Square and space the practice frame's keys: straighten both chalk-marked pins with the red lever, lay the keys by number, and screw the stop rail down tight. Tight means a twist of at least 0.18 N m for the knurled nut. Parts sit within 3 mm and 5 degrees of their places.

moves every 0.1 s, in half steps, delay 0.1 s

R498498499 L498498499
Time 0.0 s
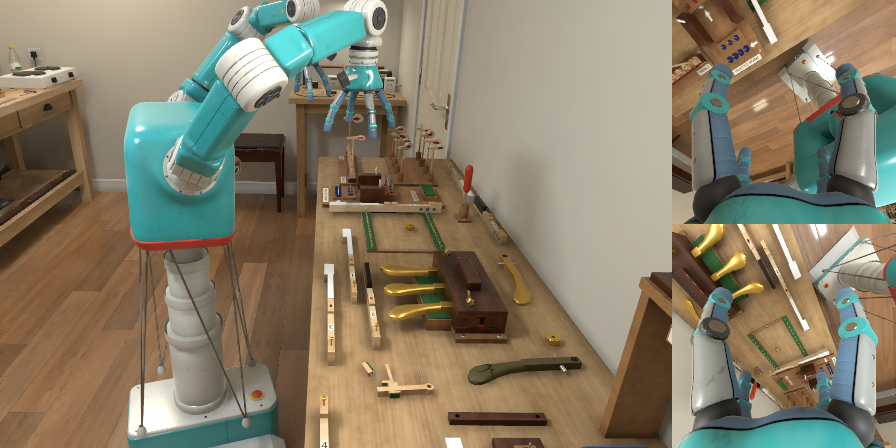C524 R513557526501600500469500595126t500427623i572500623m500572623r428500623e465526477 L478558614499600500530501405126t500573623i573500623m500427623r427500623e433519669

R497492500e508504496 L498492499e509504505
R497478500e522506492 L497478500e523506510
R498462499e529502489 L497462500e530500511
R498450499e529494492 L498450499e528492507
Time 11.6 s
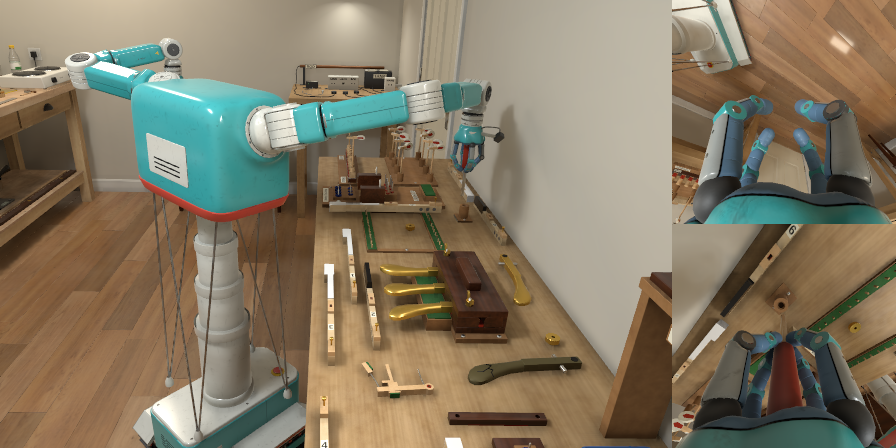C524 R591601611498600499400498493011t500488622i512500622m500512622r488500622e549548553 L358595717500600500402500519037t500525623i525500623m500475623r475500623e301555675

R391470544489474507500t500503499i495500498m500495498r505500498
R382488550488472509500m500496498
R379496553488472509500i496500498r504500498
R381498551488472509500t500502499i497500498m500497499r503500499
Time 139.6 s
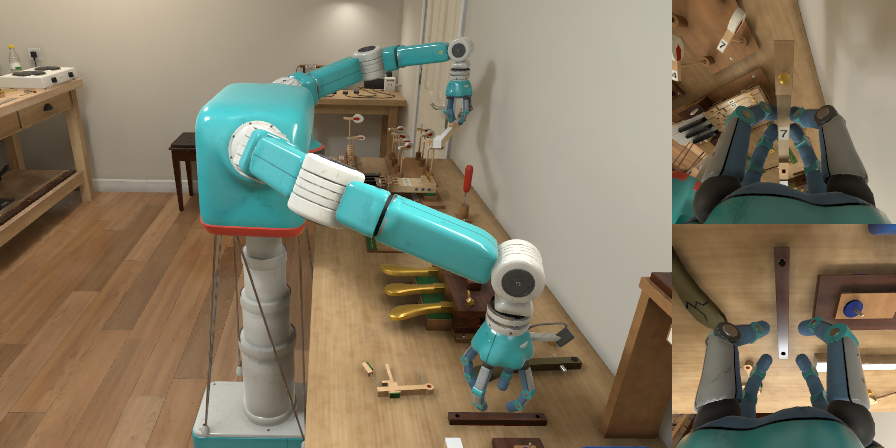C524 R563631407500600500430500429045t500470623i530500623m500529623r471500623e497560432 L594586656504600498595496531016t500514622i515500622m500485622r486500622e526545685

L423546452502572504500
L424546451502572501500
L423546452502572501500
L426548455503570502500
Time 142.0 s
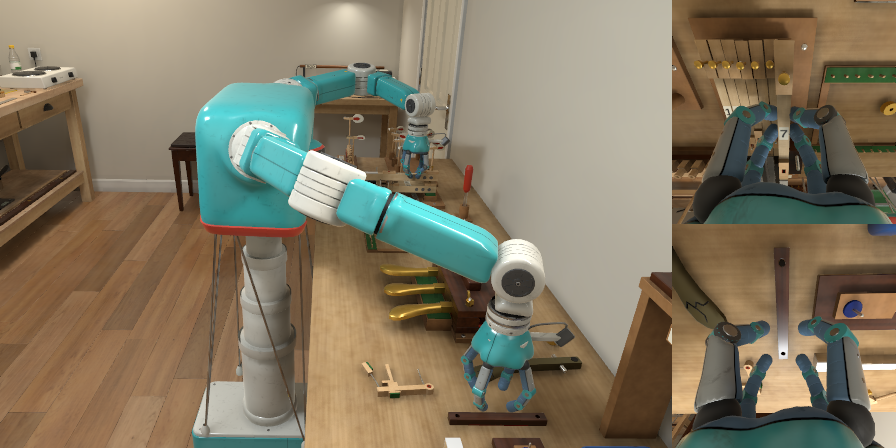C524 R563631407500600500430500429045t500470623i530500623m500529623r471500623e498560432 L562623635499600500571501430016t500514622i515500622m500485622r485500622e521559695

L500508500m500520488r520499488
L497508500500500500500
L497508500
L497508500498500496500
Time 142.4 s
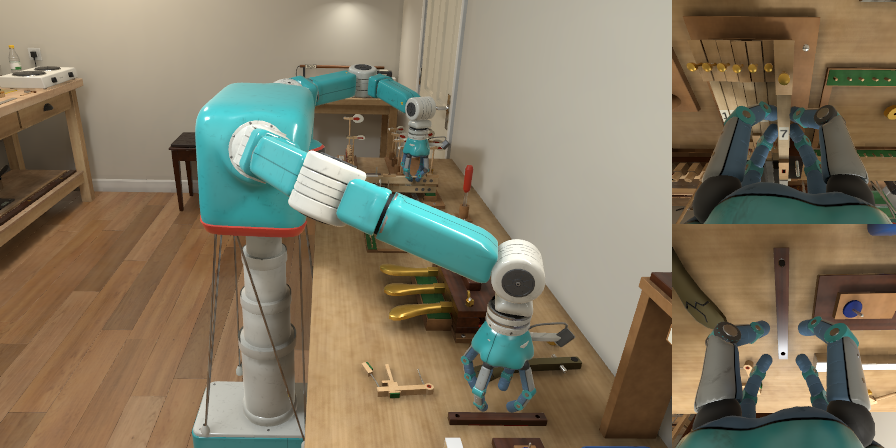C524 R563631407500600500430500429045t500470623i530500623m500529623r471500623e498560432 L562625635498600501572502431016t500514622i515500622m500485622r485500622e522560694

L497508500499500494500
L496506502501500493500
L496508499501500493500
L496508499501500493500
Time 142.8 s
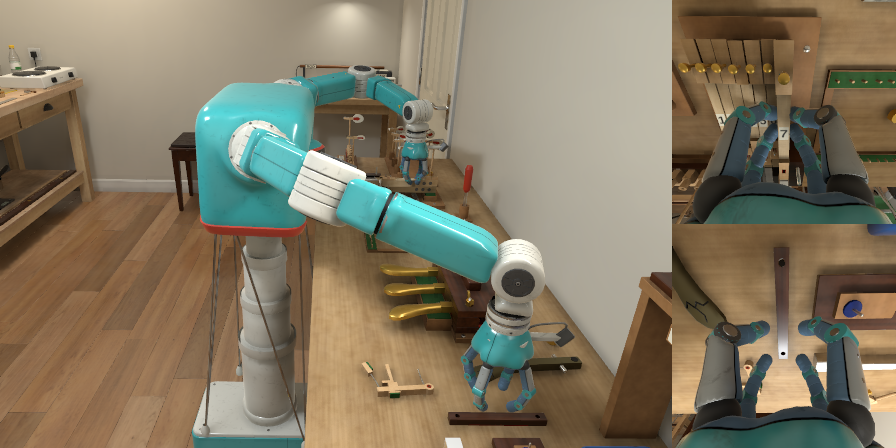C524 R563631407500600500430500429045t500470623i530500623m500529623r471500623e498560432 L562627636502600500572499431016t500514622i515500622m500485622r485500622e521561695

L497508500
L497504500
hold
hold
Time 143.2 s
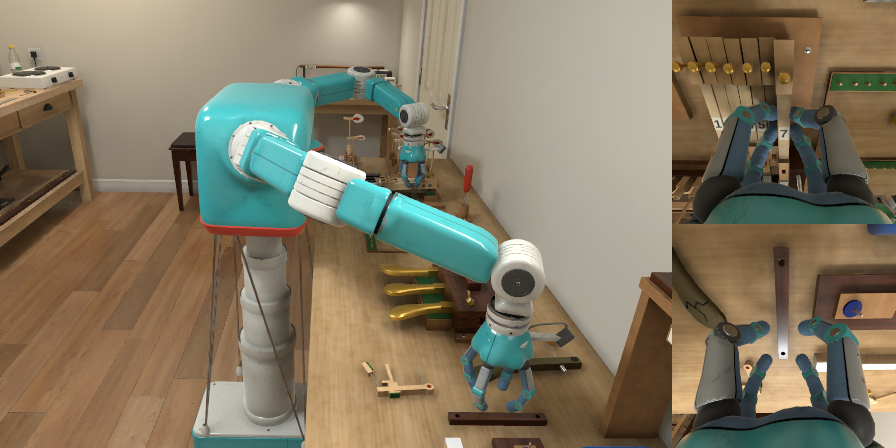C524 R563631407500600500430500429045t500470623i530500623m500529623r471500623e498560432 L561630635505600500572497431016t500514622i515500622m500485622r485500622e520562696

hold
R500500500
R502504501
R504506501
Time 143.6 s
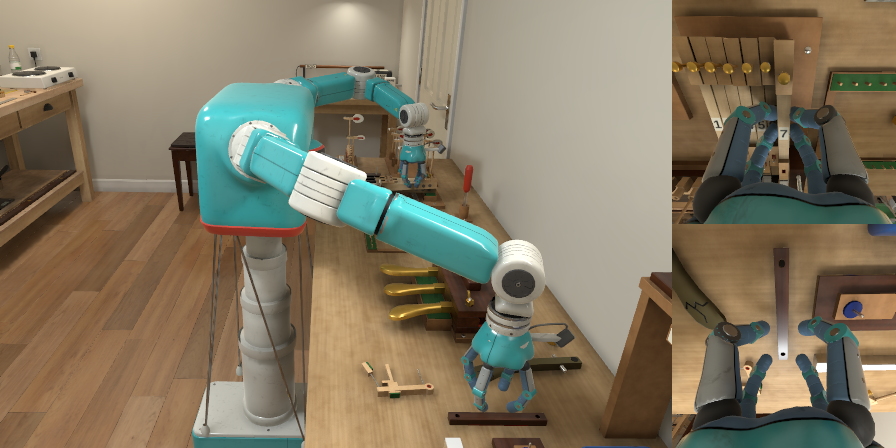C524 R564632407500600500430500429045t500470623i530500623m500529623r471500623e498560432 L561630635505600500572497431016t500514622i515500622m500485622r485500622e520562696

R506506502 Li479499488r520499488
R506508502 Li479499488r520499488
R504508501 Li479499488m499520488r520499488
R504506501 Li479499488m499520488r520499488
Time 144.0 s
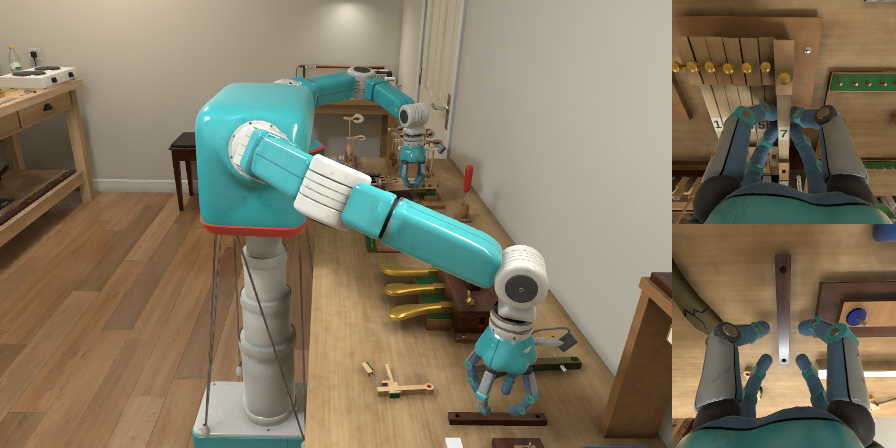C524 R565634407500600500430500429045t500470623i530500623m500529623r471500623e500561433 L561630635505600500572497431016t500514622i515500622m500485622r485500622e520562696

R503506500500498500500 Li479499488m499520488r520499488
R503508500 Li479499488m499520488r520499488
R502508501 Li479499488m499520488r520499488
R502508501 Li479499488m499520488r520499488
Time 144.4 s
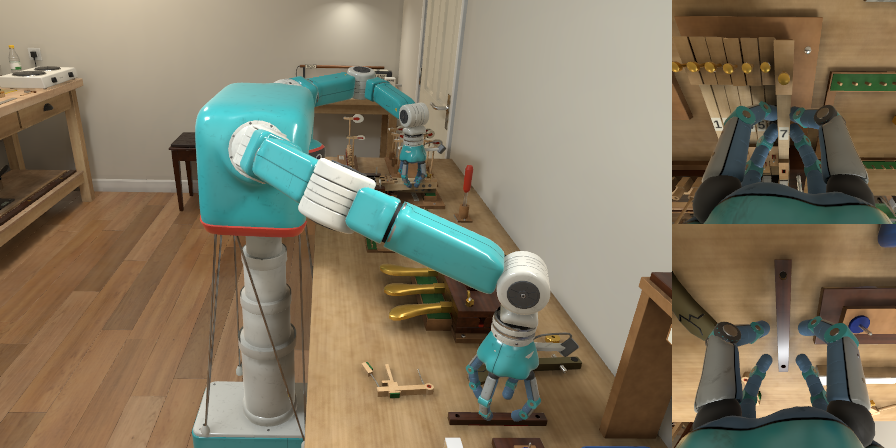C524 R566636407500600500430500428045t500470623i530500623m500529623r471500623e501563434 L561630635505600500572497431016t500514622i515500622m500485622r485500622e520562696

R502508501 Li479499488m499520488r520499488
R502508501 Li479499488m499520488r520499488
R500508500 Li479499488m499520488r520499488
R498508499 Li479499488m499520488r520499488
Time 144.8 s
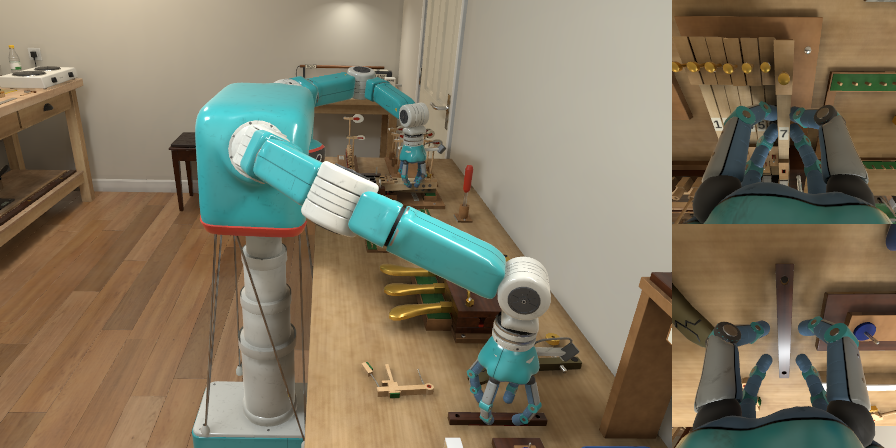C524 R567638407500600500430500428045t500470623i530500623m500529623r471500623e503565434 L561630635505600500572496431016t500514622i515500622m500485622r485500622e520562696

R497508500 Li479499488m499520488r520499488
R499508502 Li479499488m499520488r520499488
R499508502 Li479499488m499520488r520499488
R498508499 Li479499488m499520488r520499488
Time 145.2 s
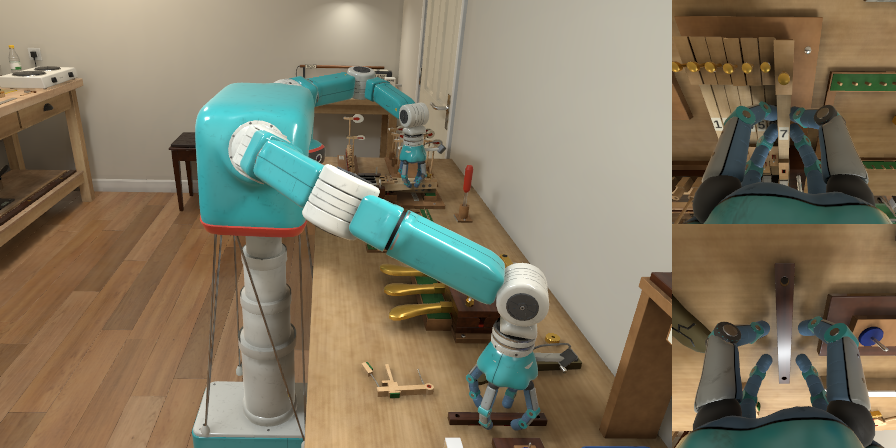C524 R567641407500600500430500428045t500470623i530500623m500529623r471500623e503566434 L561630635505600500572496431016t500514622i515500622m500485622r485500622e520562696

R498506499 Li479499488m499520488r520499488
R497502500 Li479499488m499520488r520499488
Li479498488m499520488r520498488
R498498499 Li479498488m499520488r520498488
R498498499 Li479498488m499520488r520498488
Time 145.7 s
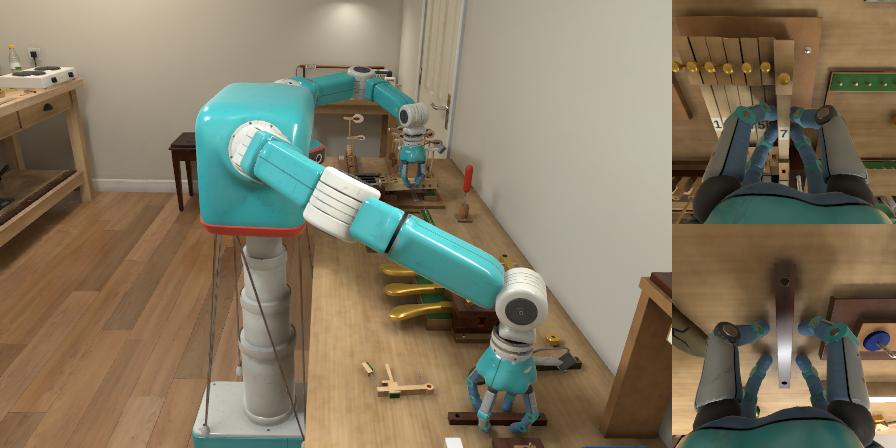C524 R567642407500600500430500428045t500470623i530500623m500529623r471500623e503567435 L561630635505600500572496431016t500514622i515500622m500485622r485500622e520562696

Rt500505500i494500500m500495500r504500500 L499498502t500490495i484499492m499515492r515499492
Rt500512500i487500500m500488500r511500500 L499500502t500497499i495500498m500505498r505500498
R497498500t500512500i487500500m500488500r511500500 Lt500501500i501500500m500499500r499500500
Rt500510500i491500500m500489500r512500500 Lt500502500i502500500m500498500r498500500
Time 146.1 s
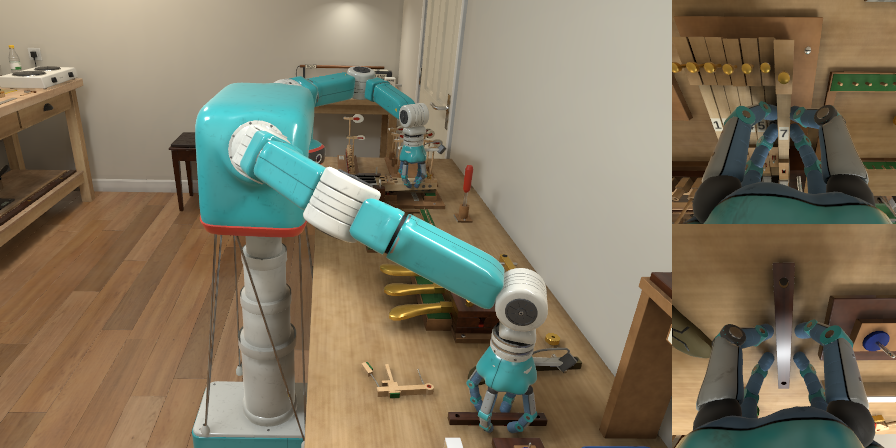C524 R567642407500600500430500428027t500480623i520500624m500521623r478500623e503567435 L561630636505600500572496431018t500516623i516500623m500484622r484500623e520562696

Rt500503500i494500499m500494499r505500500 Lt500503500i503500500m500497500r497500500
Rt500502499m500497498r501500499 L498498499t500504500i504500500m500495500r496500500
Rt500511494i483500491m500485491r514500492 L498494499t500507500i507500500m500492501r493500500
R500500500t500518490i473500484m500475485r524500486 L498478499m500491501r494500500
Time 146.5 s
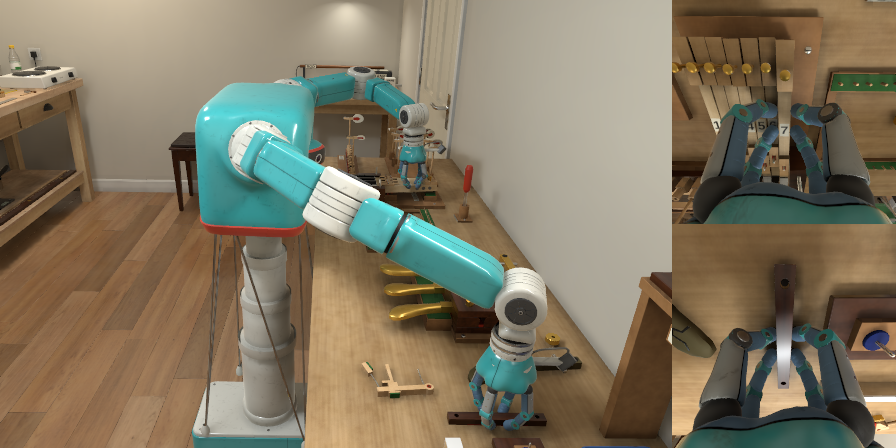C524 R567642407500600500430500428023t500482624i518500624m500518623r481500623e503567435 L561630636505600501572497431025t500520623i520500623m500481622r481500623e520562696

R500496500t500519489i472500482m500474484r526500484 L497458500m500495501
R499480502t500520488i471500481m500473483r527500483 L496438502m500499500
R497460500i471500480m500472482r527500482 L492420507500498500500
R497438500t500520488i470500480r528500482 L485400519500494500500m500501500
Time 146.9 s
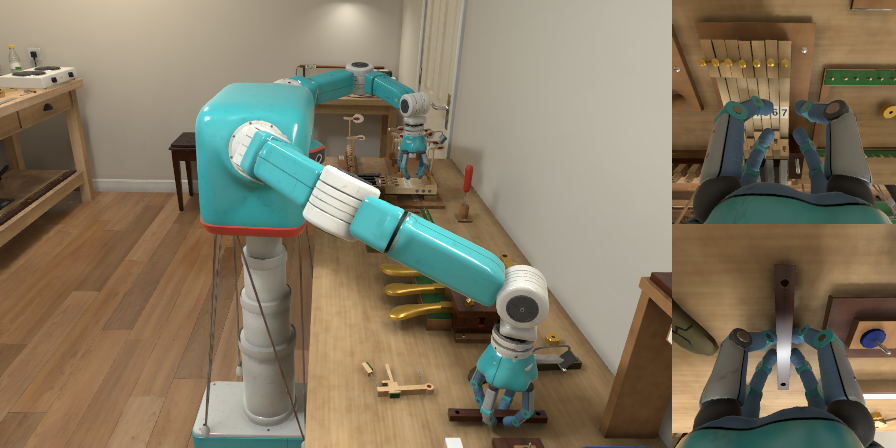C524 R567640407500600500430500428019t500484622i517500623m500516622r483500622e503566434 L561620636505600500572497431036t500525623i525500623m500475623r475500623e519559696

R501422506 L474390533500490500500
R501408524500496500500i470500479m500472481r528500481 L457400555499484502500
R503404548500492500500 L441418578500476503500
R502418581500488500500 L430446595500472503500
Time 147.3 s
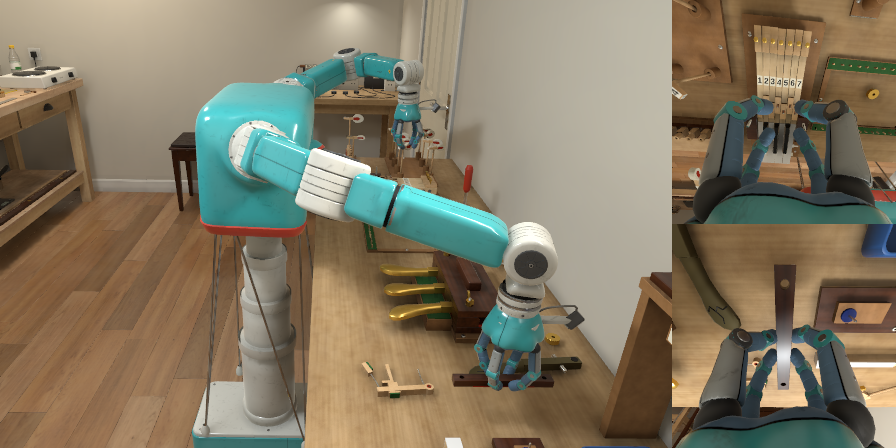C524 R567623411500600500432500427019t500484622i517500623m500516622r483500622e500558433 L554598645505600501579497438036t500525623i525500623m500475623r475500623e510548702

R504440605500484500500 L425472601499470504500
R505460619500480500500e498474503 L424488603499468504500
R507472623502480501500e507480508 L428494601499470504500
R506478625502480501500e517488511 L436498587499474504500
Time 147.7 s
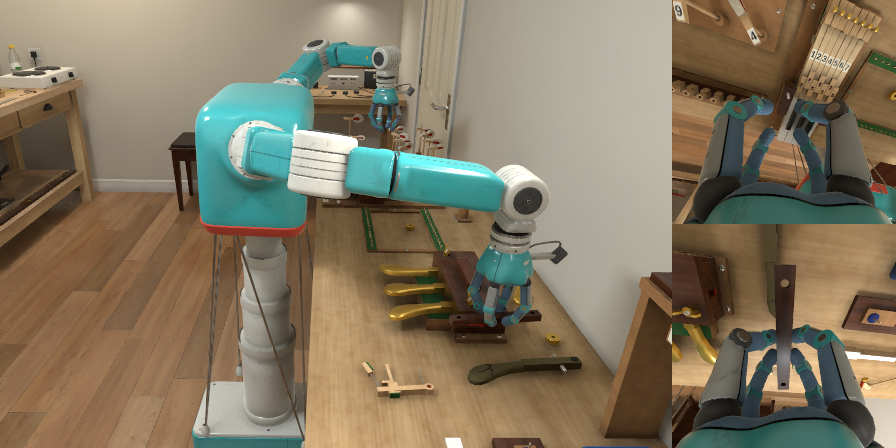C524 R568611434500600500442500419019t500484622i517500623m500516622r483500622e496551433 L538592668502600501591498458036t500525623i525500623m500476623r475500623e485544713

R506478625500480500500e524490514 L447498570499478502500
R506478625500480500500e535492520 L462498551499484502500
R506478625502480501500e541492525 L474498536500490503500
R506480625502482501500e549494531 L488498519
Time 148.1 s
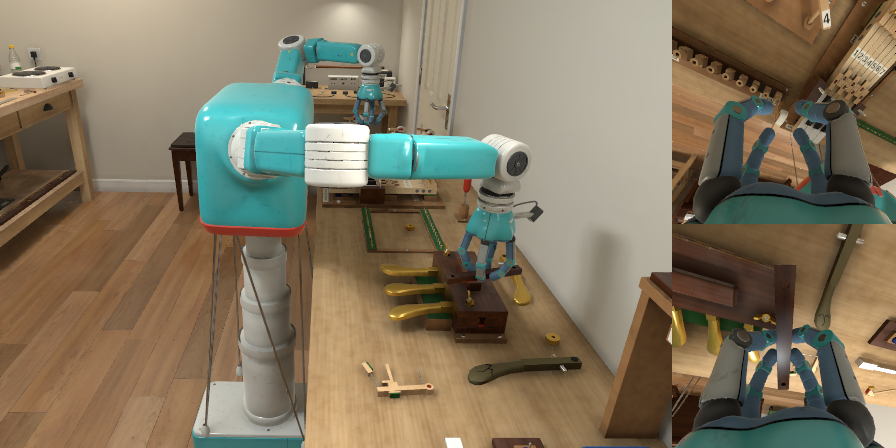C524 R570606462500600499455499411019t500484622i517500623m500516622r483500622e501548436 L528592682500600500596500472036t500525623i525500623m500476623r475500623e464541716

R506478625502482501500e553494536
R507478623500480500500e557492545 L498498499500500500500
R506476625501480498500e559492551
R506478625503480500500e558490559
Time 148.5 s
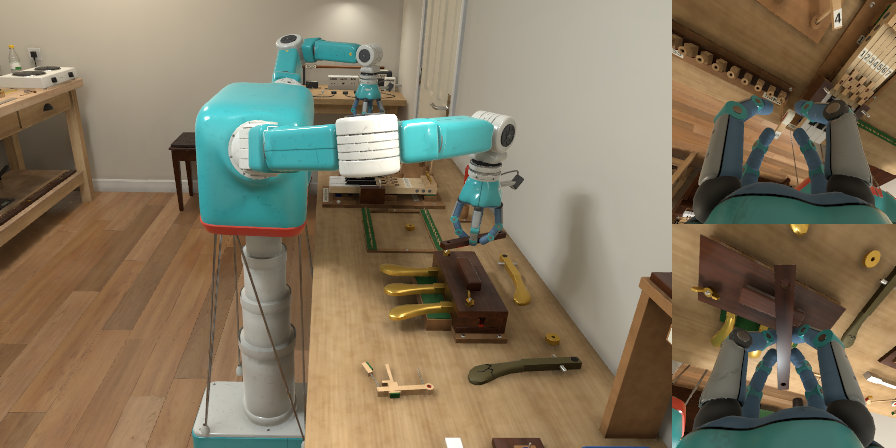C524 R572602490500600499469499405019t500484622i517500623m500516622r483500622e513546444 L527592683500600500596500473036t500525623i525500623m500476623r475500623e462541716

R506478625502480501500e559492567
R507478623500480500500
R507478623500480500500
R506476622501482498500
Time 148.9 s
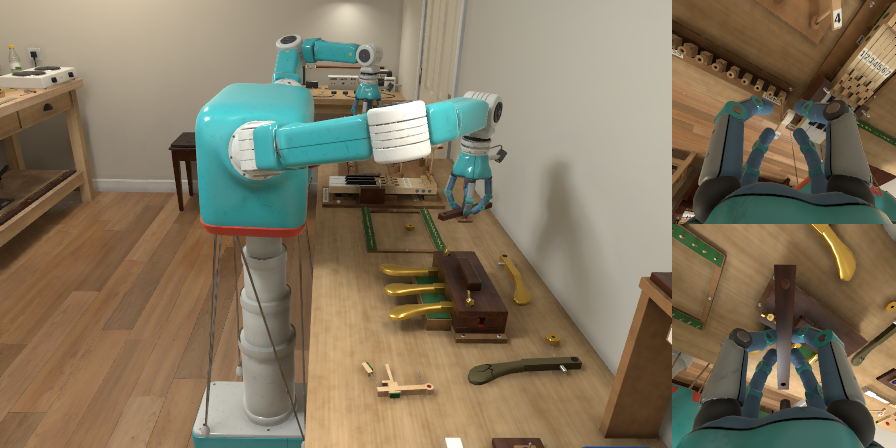C524 R573598517499600499484499401019t500484622i517500623m500516622r483500622e526545459 L527592683500600500596500473036t500525623i525500623m500476623r475500623e462541716

R504478615501482498500
R503482599500484500500
R504484579500488500500
R503488558501490498500
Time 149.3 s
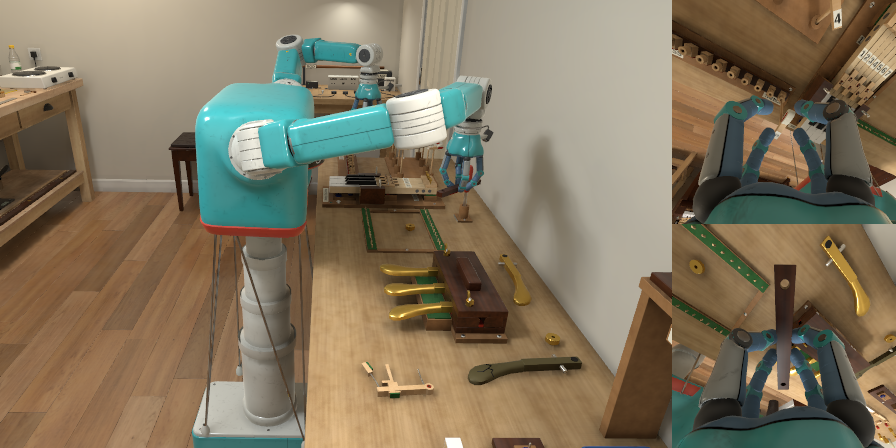C524 R575594541499600499497499400019t500484622i517500623m500516622r483500622e536543478 L527592683500600500596500473036t500525623i525500623m500476623r475500623e462541716

R500490538501492498500
R501494518
hold
R498498499
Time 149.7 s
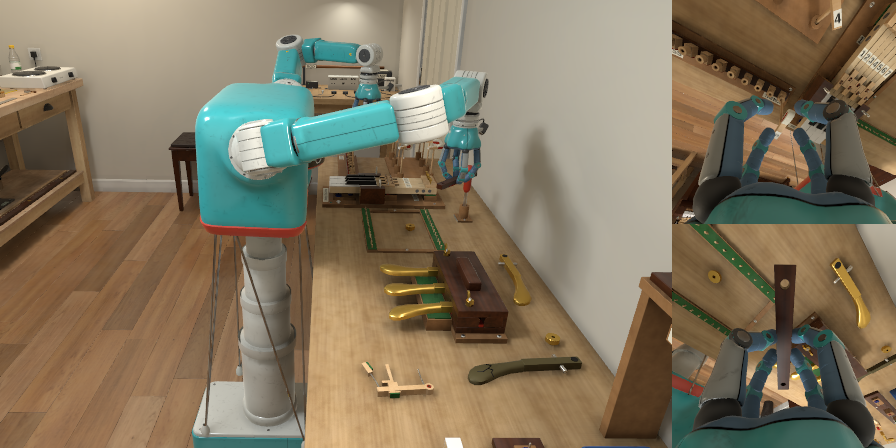C524 R575593549500600500501500400019t500484622i517500623m500516622r483500622e538543486 L527592683500600500596500473036t500525623i525500623m500476623r475500623e462541716

Rt500520487i470499479m500472482r528499481
hold
hold
Rt500521487i469499478r529499480 B497500504
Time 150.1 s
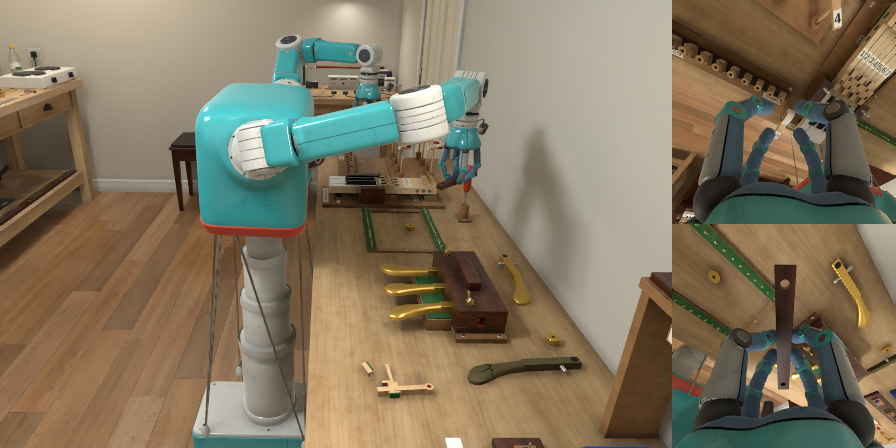C524 R575593548500600500501500400019t500484622i517500623m500516622r483500622e538543486 L527592683500600500596500473036t500525623i525500623m500476623r475500623e462541716

B489500514
Ri469499478m500471481r530499480 L494496501 B479500529
R490492503 B470500543
L492496501 B461500556
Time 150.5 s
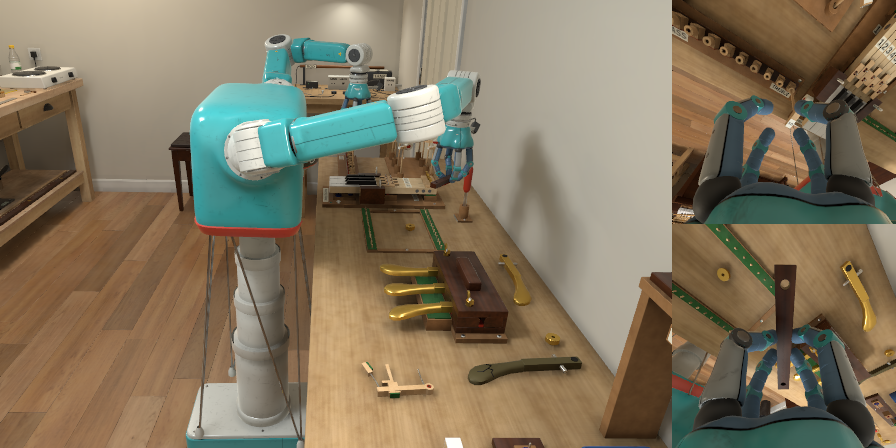C524 R568593555500600500508500400019t500484622i517500623m500516622r483500622e535543491 L511592687500600500598500480036t500525623i525500623m500476623r475500623e443541715

R499498502 L496498502 B454501568
B450501577
B448502586
R499498502i469499478r529499480 L497498500500498500500 B448502592
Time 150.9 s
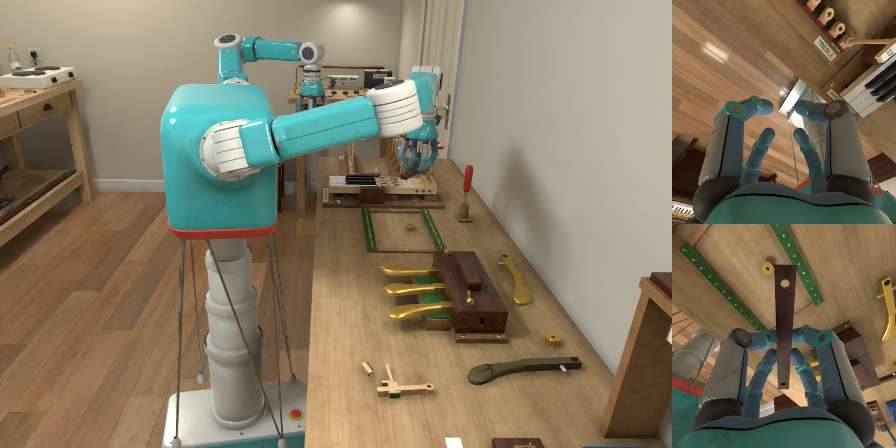C524 R548593571500600500524500403018t500484622i517500623m500516622r483500622e526543502 L470592691500600500600500496036t500525623i525500623m500476623r475500623e399541707

B451503594
B455504590
B462505583
B470506573
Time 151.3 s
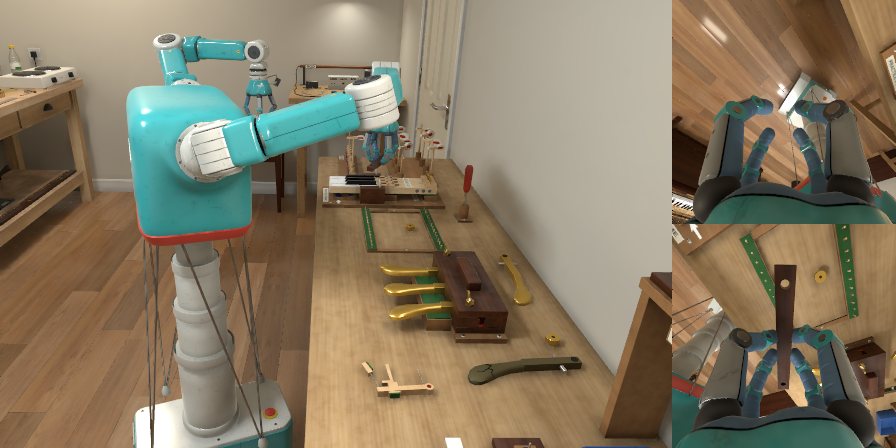C524 R528593584500600500539500408018t500484622i517500623m500516622r483500622e519543511 L432592690500600500599500513036t500525623i525500623m500476623r475500623e364541697

L504498501 B480507560
R503500500 B491507546
L504498501 B504508535
B520508531
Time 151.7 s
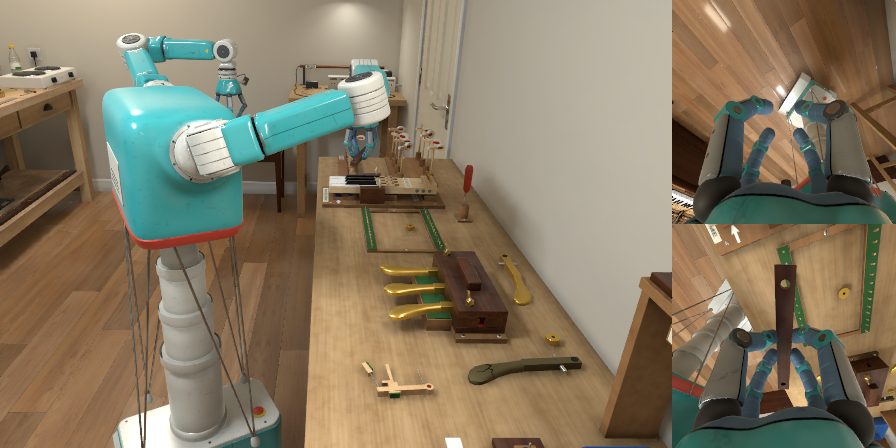C524 R518592595500600500549500413018t500484622i517500623m500516622r483500622e515543521 L410592689500600500597500524036t500525623i525500623m500476623r475500623e339541686

R504500501 B536508530
B547507529
R506500502499500502500 B554506534
B556506538
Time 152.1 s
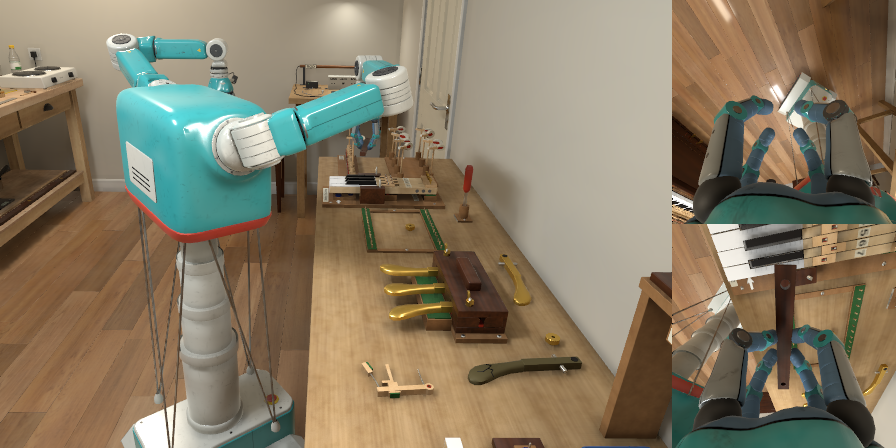C524 R525593626500600500564500423018t500484622i517500623m500516622r483500622e536543555 L402592699500600500591500541036t500525623i525500623m500476623r475500623e331541683

B553507534
Rt500520488i469499478r529499480 B544508523
R499496494i469499478r529499480 L500496497 B531509508
Ri469499478r529499480 B515510490
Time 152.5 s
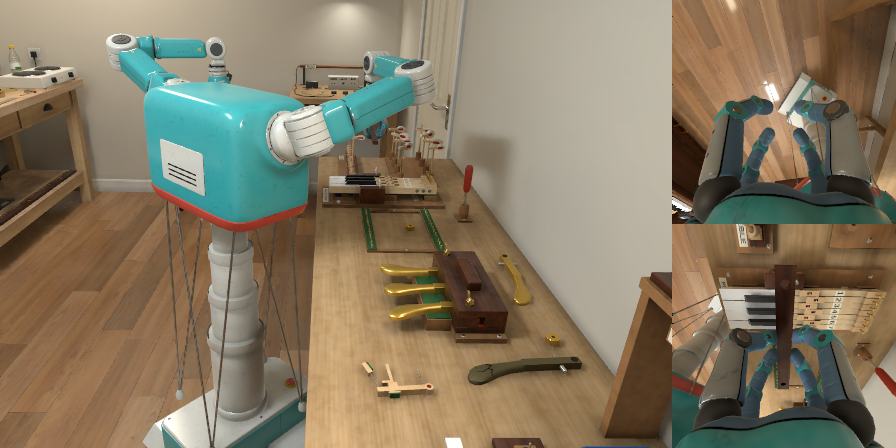C524 R531593652500600499574500432019t500484622i517500623m500516622r483500622e549543579 L399593708500600500585501553036t500525623i525500623m500476623r475500623e331541682

Ri469499478m501472482r529499480 L495494493501502498500
Ri469499478r529499480
R498498499i469499478r529499480
Ri469499478r529499480
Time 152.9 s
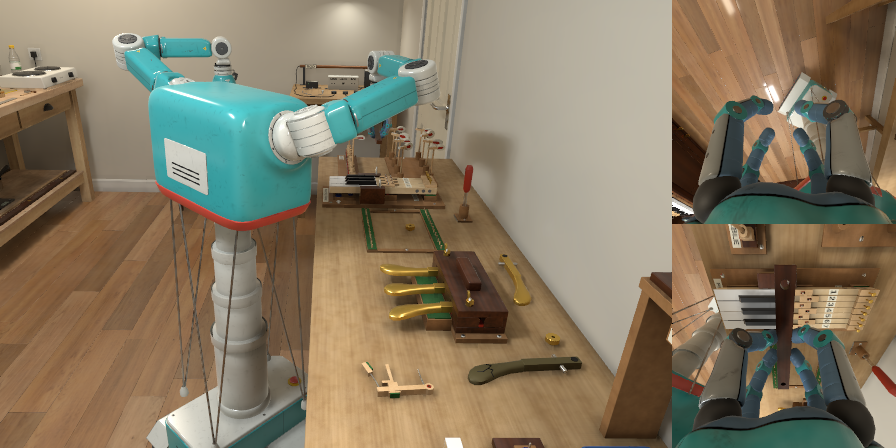C524 R533593649500600499572500430019t500484622i517500623m500516622r483500622e551543580 L404592710500600500587500550036t500525623i525500623m500476623r475500623e335541686

Ri469499478r529499480
Ri469499478r529499480
Ri469499478r529499480
Ri469499478m501472482r529499480
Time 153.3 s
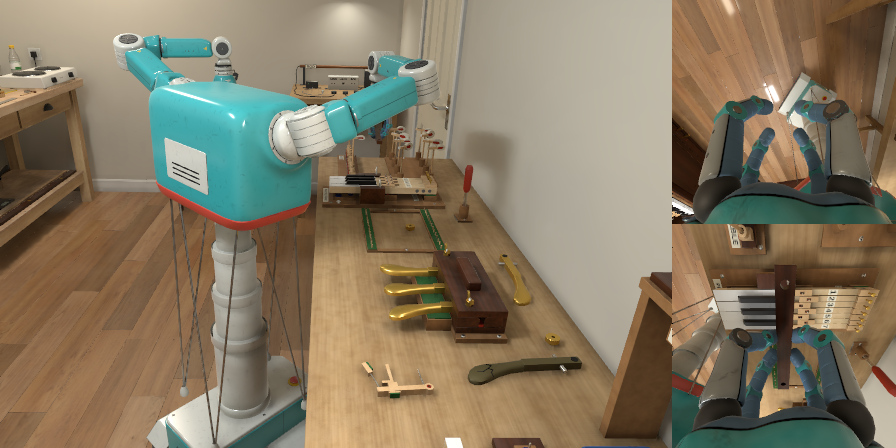C524 R534593649500600499572500430019t500484622i517500623m500516622r483500622e552543580 L404592710500600500587500550036t500525623i525500623m500476623r475500623e335541687

Ri469499478m501472482r529499480
R500500497i469499478m501472482r529499480 B500500500
R502514491i469499478m501472482r529499480
R507534485i469499478m501472482r529499480
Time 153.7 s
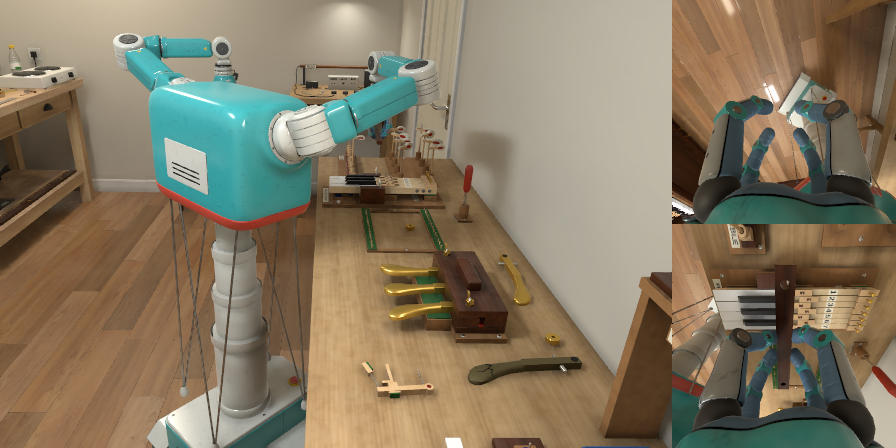C524 R534593649500600499572500430019t500484622i517500623m500516622r483500622e552543579 L404592710500600500587500550036t500525623i525500623m500476623r475500623e335541687

R511556483i469499478m501472482r529499480
R510572485i469499478m501472482r529499480
R505572491i469499478m501472482r529499480
R502560494i469499478m501472482r529499480
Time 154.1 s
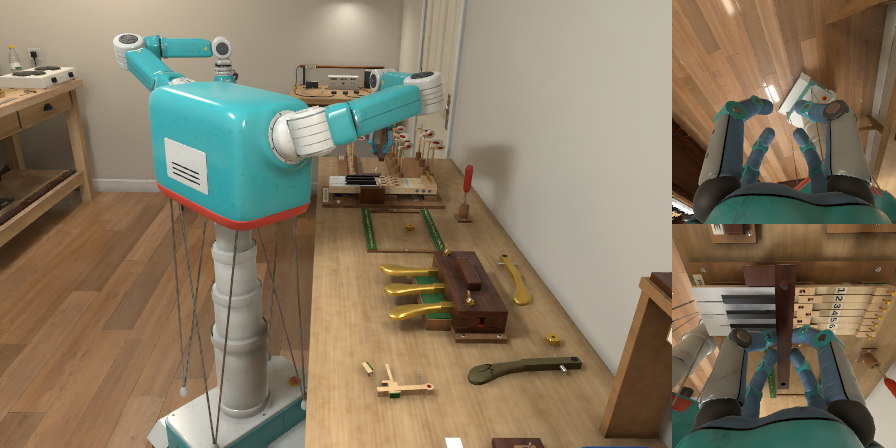C524 R536607646500600499572500430019t500484622i517500623m500516622r483500622e555549577 L404592710500600500587500550036t500525623i525500623m500476623r475500623e335541687

R498544496i469499478m501472482r529499479
R498530499i469499478m501472482r529499479
R498514499i469498478m501472482r529498479
Ri469498478m501472482r530498479
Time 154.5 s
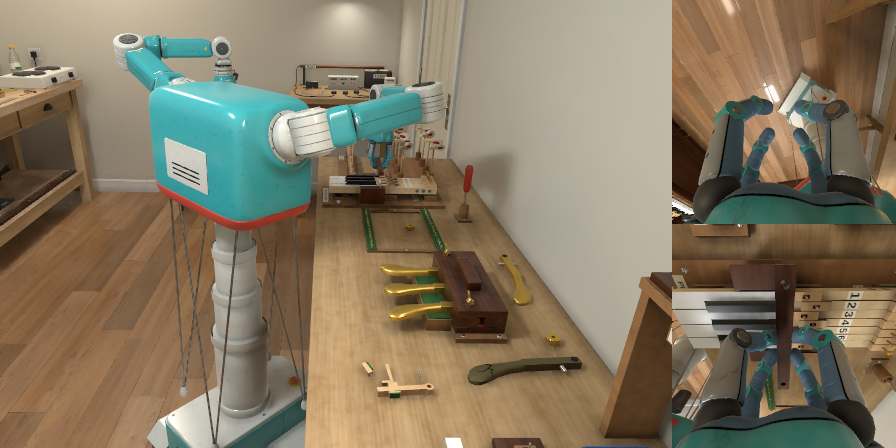C524 R536617646500600499572500430019t500484622i517500623m500516622r483500622e556555577 L404592710500600500587500550036t500525623i525500623m500476623r475500623e335541687

R498498499i469498478m501472482r530498479
Ri469498478m501472482r530498479
R498498499500498500500i469498478m501472482r530498479
R500502500i469498478m501472482r530498479
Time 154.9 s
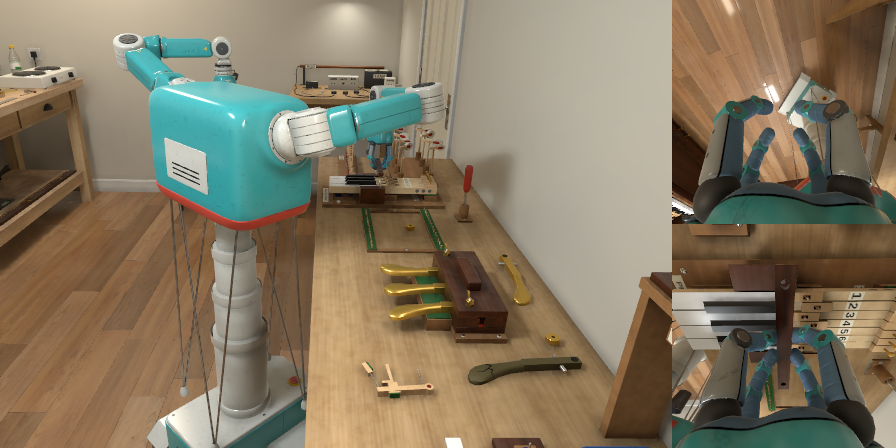C524 R536617646500600499572500431019t500484622i517500623m500516622r483500622e556555577 L404592710500600500587500550036t500525623i525500623m500476623r475500623e335541687

R500506500503498500500i469498478m501472482r530498479
R497508500i469498478m501472482r530498479
R497506500i469498478m501472482r530498479
R497508500500498500500i469498478m501472482r530498479
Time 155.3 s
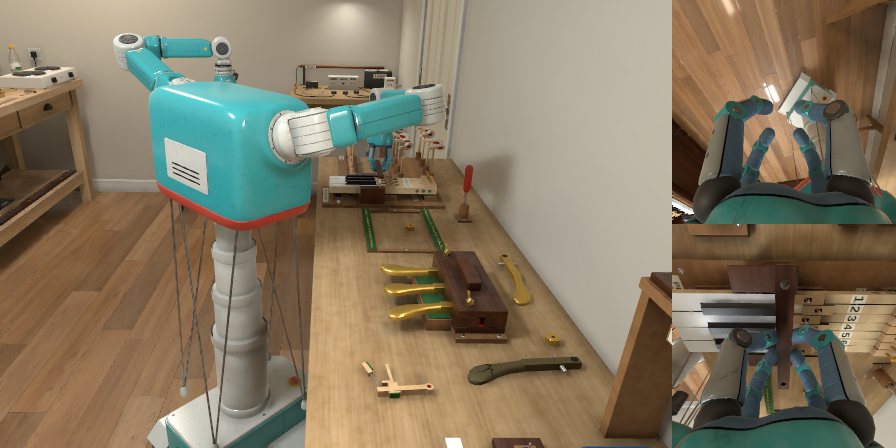C524 R536619646500600500573500431019t500484622i517500623m500516622r483500622e556556577 L404592710500600500587500550036t500525623i525500623m500476623r475500623e335541687

R500508500i469498478m501472482r530498479
R500508500i469498478m501472482r530498479
R498510499i469498478m501472482r530498479
R498498499i469498478m501472482r529498479
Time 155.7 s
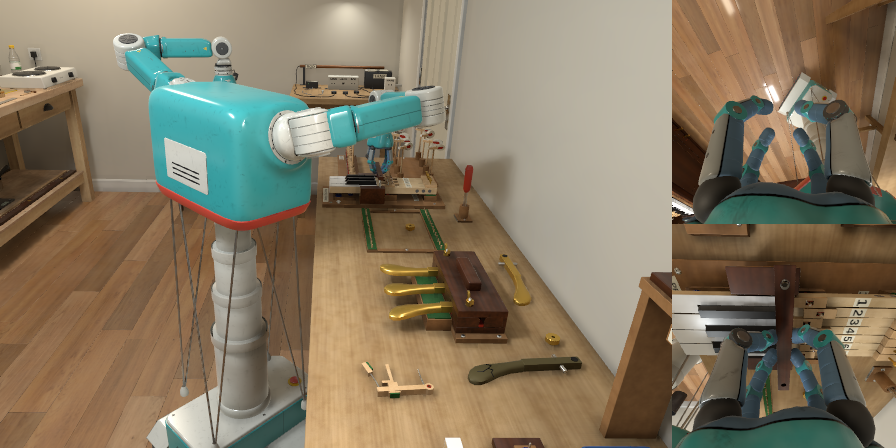C524 R536620646500600501573500432019t500484622i516500623m500517622r483500622e556557577 L404592710500600500587500550036t500525623i525500623m500476623r475500623e335541687

Ri469498478m501472482r529498480
Ri469498478m501472482r529498480
Ri469498478m501472482r529498480
Ri469498478m501472482r529498479
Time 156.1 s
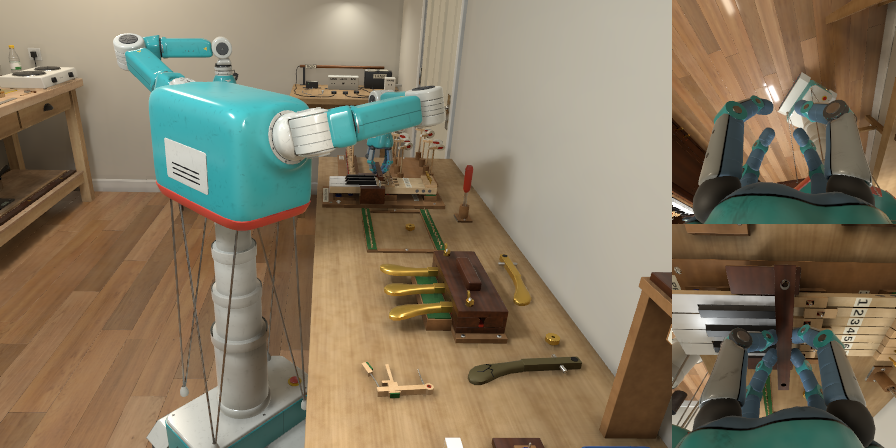C524 R536620646500600500573500432019t500484622i516500623m500516622r483500622e556557577 L404592710500600500587500550036t500525623i525500623m500476623r475500623e335541687

Ri469498478m501472482r529498479
R501496498i469498477m501471481r529498479
R501492498i469498477m501471481r530498479
R498488499i469498477m501471481r530498479
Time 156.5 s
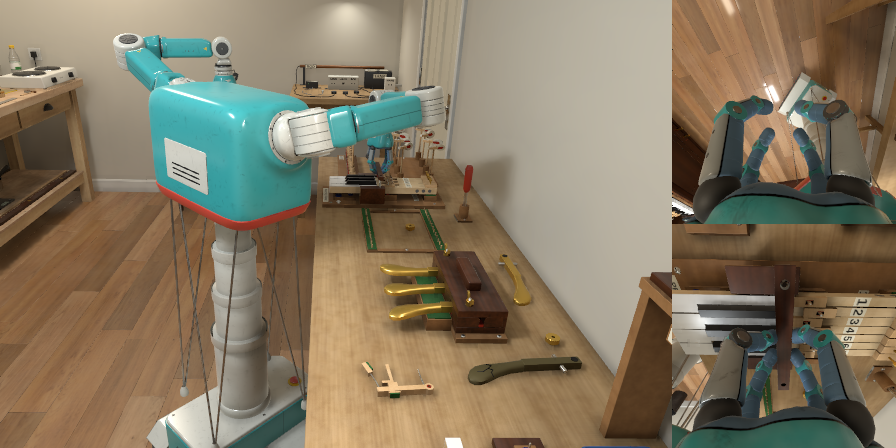C524 R536620646500600500573500432019t500484622i516500623m500516622r483500622e556557577 L404592710500600500587500550036t500525623i525500623m500476623r475500623e335541687

R498492499i469498477m501471481r530498479
R500502500500502500500i469498477m501471481r530498479
R501508498i469498478m501471482r530498479
R500508497i469498478m501471482r530498479
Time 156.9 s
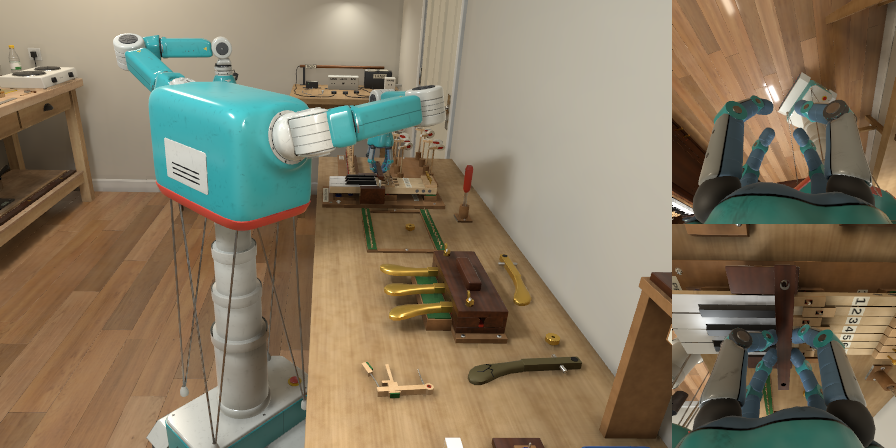C524 R536620646500600500573500431019t500484622i516500623m500516622r483500622e556557577 L404592710500600500587500550036t500525623i525500623m500476623r475500623e335541687

R498508499i469498477m501471481r530498479
R498512499i469498477m501471481r530498479
R500498500i469498477m501471481r530498479
Ri469498478m501471481r530498479
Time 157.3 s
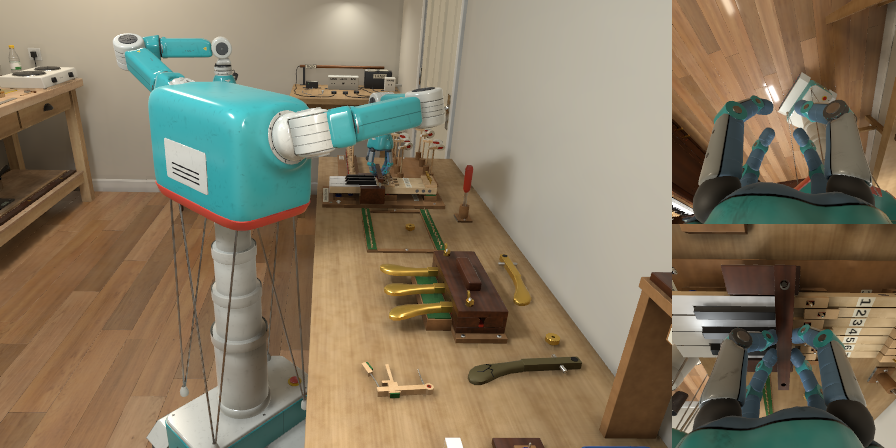C524 R536622646500600500573500431019t500484622i516500623m500516622r483500622e556558577 L404592710500600500587500550036t500525623i525500623m500476623r475500623e335541687

Ri469498478m501471481r530498479
Ri469498478m501471481r530498479
R500496500i469498478m501471481r530498479
Ri469498478m501471481r530498479
R500494500i469498478m501471481r530498479
R500490500i469498478m501471481r530498479
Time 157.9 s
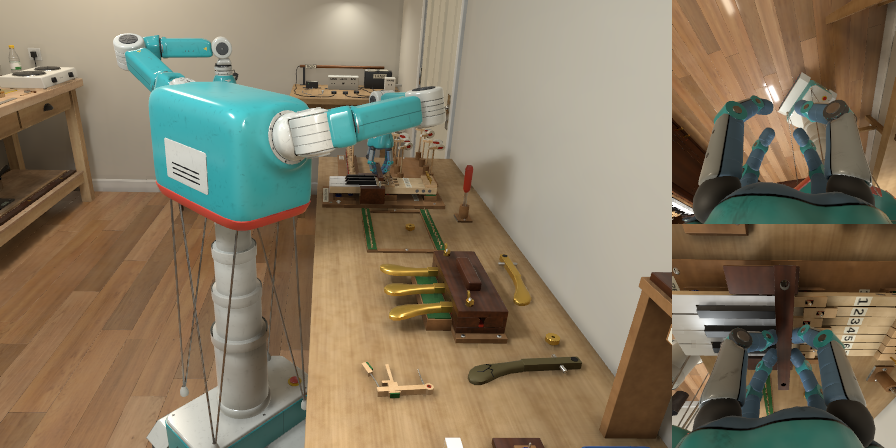C524 R536621646500600500573500431019t500484622i516500623m500516622r483500622e556558577 L404592710500600500587500550036t500525623i525500623m500476623r475500623e335541687

R500486500i469498478m501471481r530498479
R498492499i469498478m501471481r530498479
R498500499i469498478m501471481r530498479
R498506499i469498478m501471481r530498479
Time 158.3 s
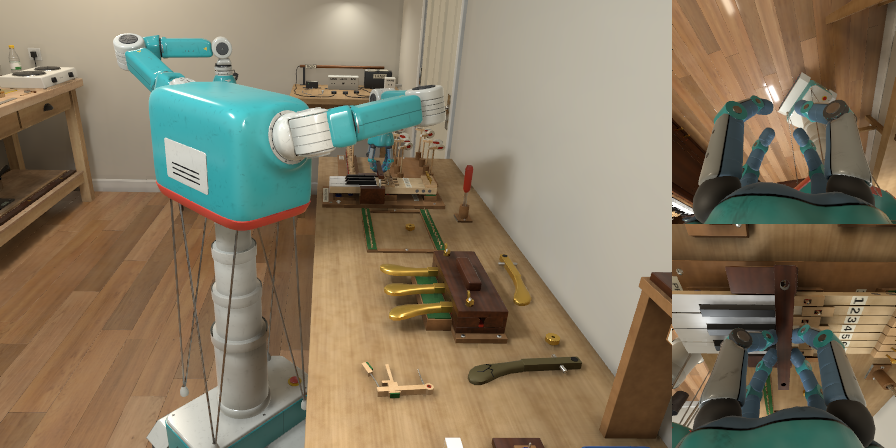C524 R536619646500600500573500431019t500484622i516500623m500516622r483500622e556557577 L404592710500600500587500550036t500525623i525500623m500476623r475500623e335541687

R498508499i469498478m501471481r530498479
R498510499i469498478m501471481r530498479
R498510499i469498477m501471481r530498479
R500496500i469498477m501471481r530498479
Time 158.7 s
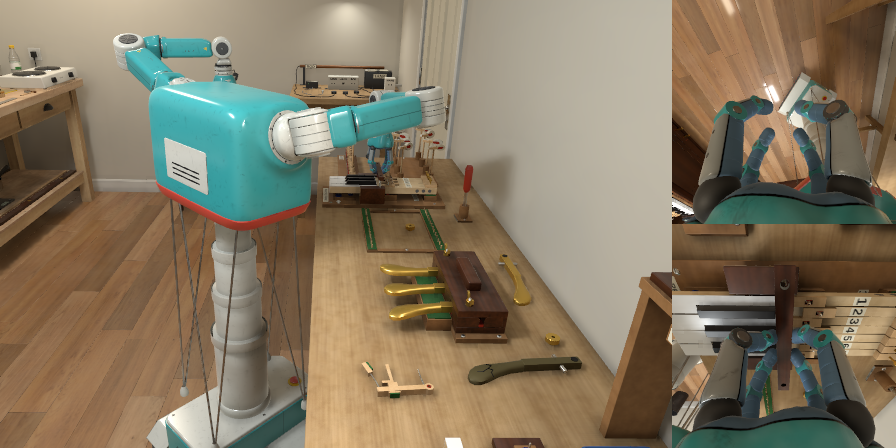C524 R536620646500600500573500431019t500484622i516500623m500516622r483500622e556558577 L404592710500600500587500550036t500525623i525500623m500476623r475500623e335541687

R500496500i469498477m501471481r530498479
Ri469498478m501471481r530498479
Ri469498478m501471481r530498479
Ri469498478m501471481r530498479
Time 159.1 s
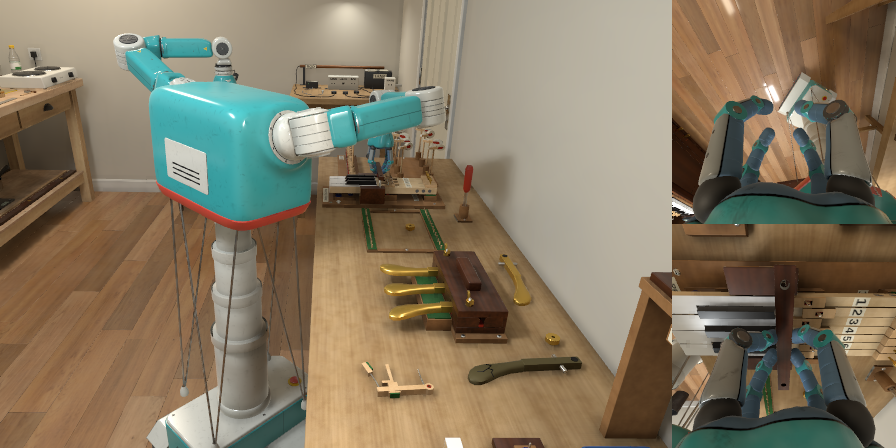C524 R536620646500600500573500431019t500484622i516500623m500516622r483500622e556557577 L404592710500600500587500550036t500525623i525500623m500476623r475500623e335541687

Ri469498478m501471481r530498479
R498498499i469498478m501471481r530498479
R497498498502500501500i469498477m501471481r530498479
R497498498i469498478m501471481r530498479
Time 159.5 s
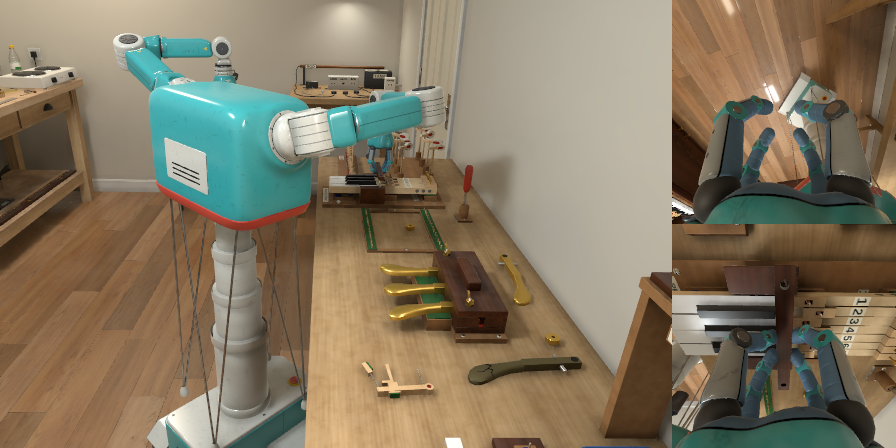C524 R536620646500600500573500431019t500484622i516500623m500516622r483500622e556557577 L404592710500600500587500550036t500525623i525500623m500476623r475500623e335541687

Ri469498478m501471481r530498479
Ri469498478m501471481r530498479
R498496499i469498478m501471481r530498479
Ri469498478m501471481r530498479
